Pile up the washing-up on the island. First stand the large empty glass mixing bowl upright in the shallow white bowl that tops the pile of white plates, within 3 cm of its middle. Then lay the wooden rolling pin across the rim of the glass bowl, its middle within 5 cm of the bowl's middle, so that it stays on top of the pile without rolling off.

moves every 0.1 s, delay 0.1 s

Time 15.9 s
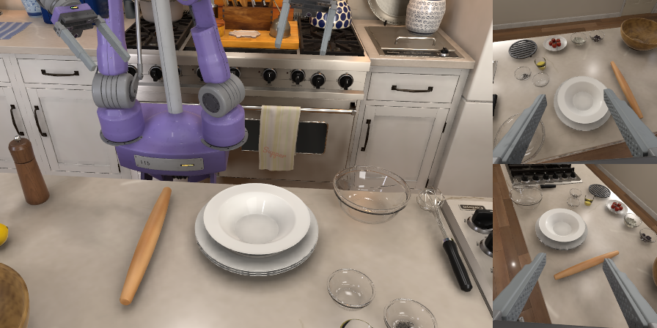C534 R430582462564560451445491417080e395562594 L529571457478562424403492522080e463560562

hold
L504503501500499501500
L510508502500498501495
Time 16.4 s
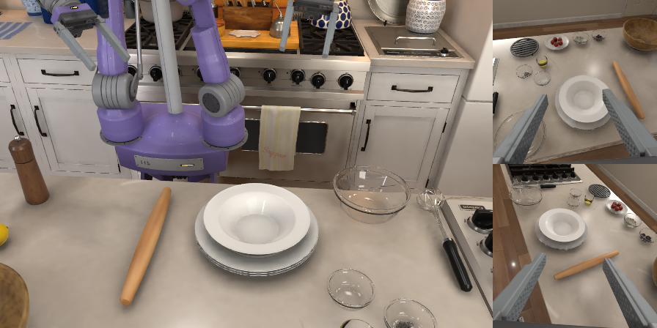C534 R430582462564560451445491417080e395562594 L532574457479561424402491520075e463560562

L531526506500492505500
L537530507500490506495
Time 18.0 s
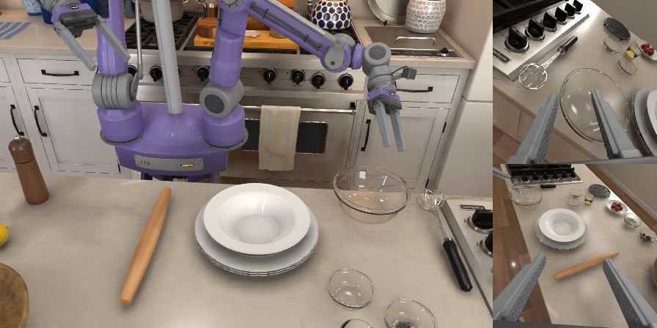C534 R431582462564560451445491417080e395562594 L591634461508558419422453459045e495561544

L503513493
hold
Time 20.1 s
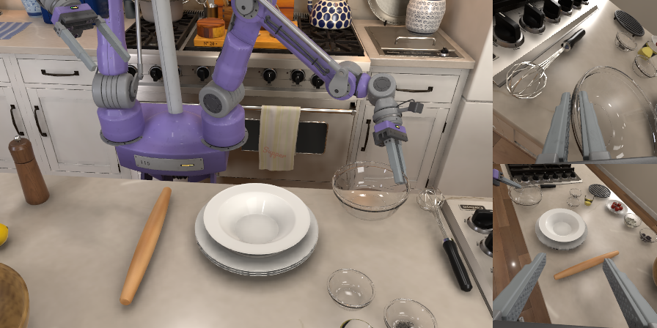C534 R431582462564560451445491417080e395562594 L594647448509559420422454457011e506565537

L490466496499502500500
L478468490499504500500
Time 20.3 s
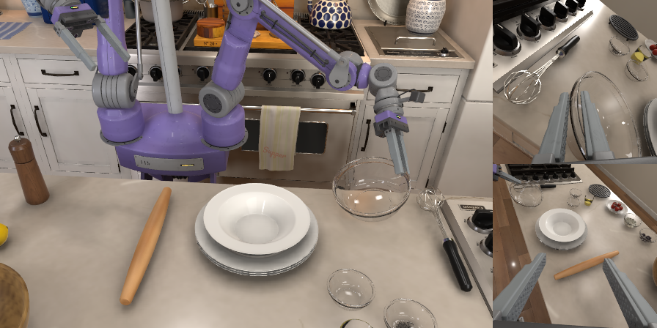C534 R431582462564560451445491417080e395562594 L592637447508558419422453459016e501563539

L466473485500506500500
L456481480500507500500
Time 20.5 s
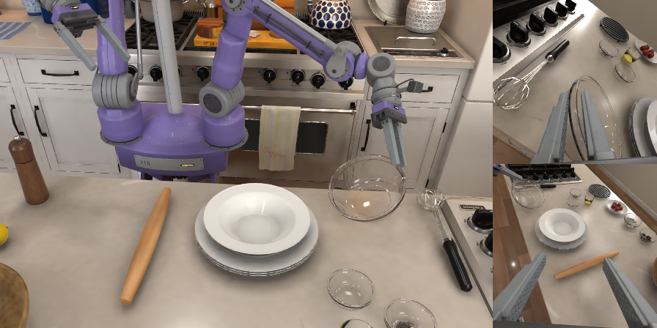C534 R431582462564560451445491417080e395562594 L585631444504558419420453462017e496562541

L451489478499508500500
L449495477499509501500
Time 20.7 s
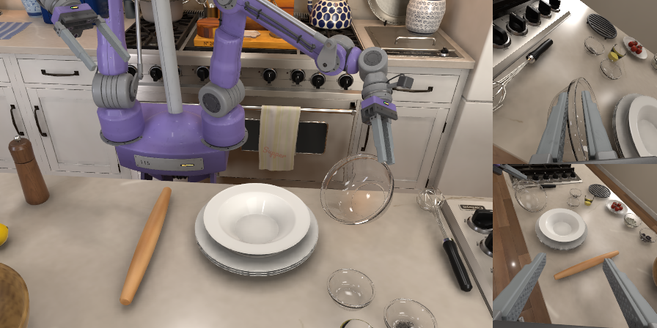C534 R430582462564560451445491417080e395562594 L574629439500558419418454467018e491561543

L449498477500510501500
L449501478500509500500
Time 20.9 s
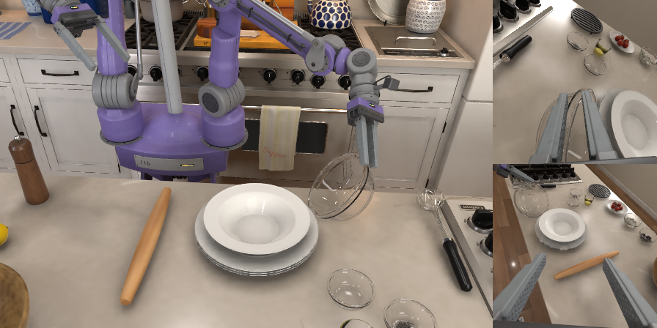C534 R431582462564560451445491417080e395562594 L564628434495558419416453472016e488560544

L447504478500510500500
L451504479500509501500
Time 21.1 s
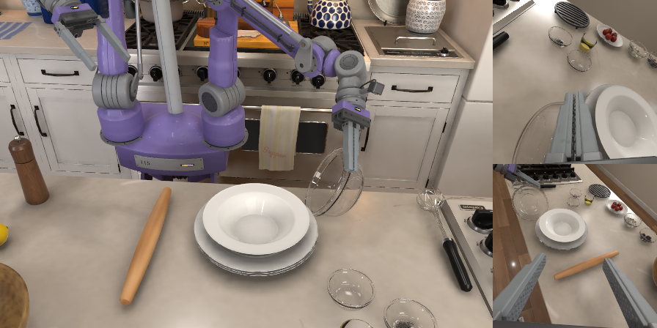C534 R430582462564560451445491417080e395562594 L552629429489558419414454478000e486560545

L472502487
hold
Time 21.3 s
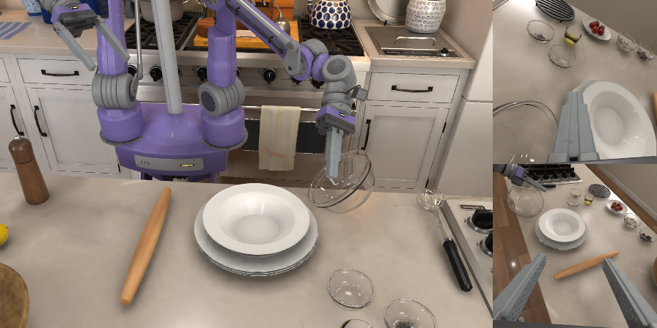C534 R430582462564560451445491417080e395562594 L545629426485558420414453482000e485560546

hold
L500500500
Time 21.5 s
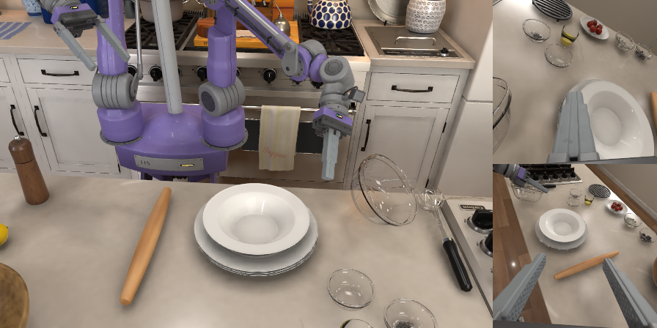C534 R431582462564560451445491417080e395562594 L545629426485558420414453482000e485560546

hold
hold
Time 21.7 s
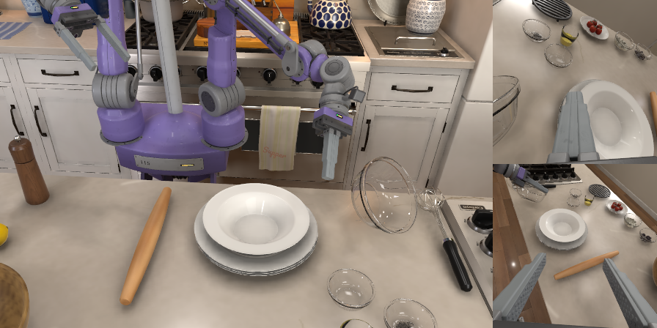C534 R431582462564560451445491417080e395562594 L544629426485558420414453482000e485560546

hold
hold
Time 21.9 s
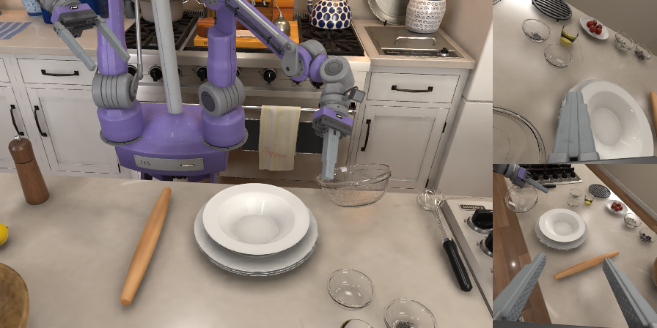C534 R430582462564560451445491417080e395562594 L544629426485558420414453482000e485560546

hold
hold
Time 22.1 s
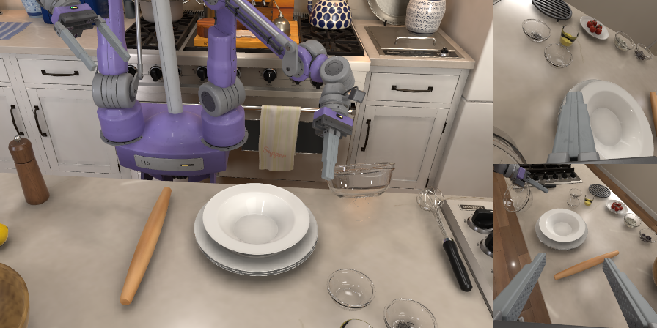C534 R431582462564560451445491417080e395562594 L544629426485558420414453482000e485560546

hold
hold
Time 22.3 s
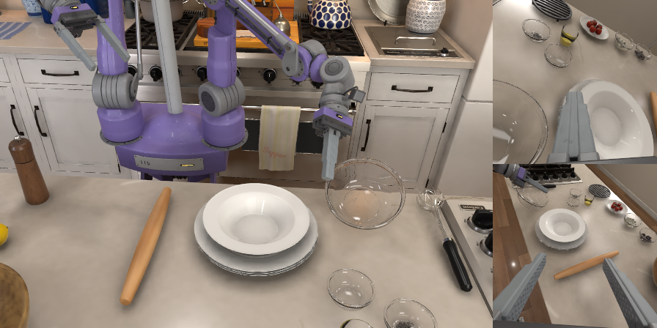C534 R430582462564560451445491417080e395562594 L544629426485558420414453482000e485560546

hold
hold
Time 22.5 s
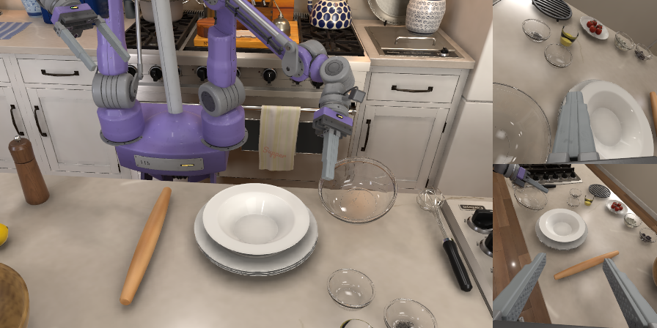C534 R431582462564560451445491417080e395562594 L544629426485558420414453482000e485560546

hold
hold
